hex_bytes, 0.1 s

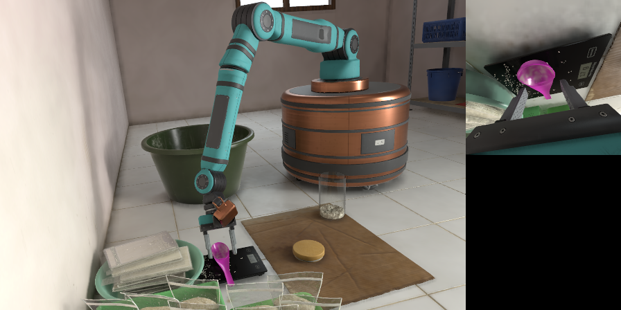R -76 594 948, 12 86 -49, 97 0 23, 66. Camera 648, -2 28 96, 100 7 0

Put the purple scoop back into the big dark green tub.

7FE7FE818800800800667
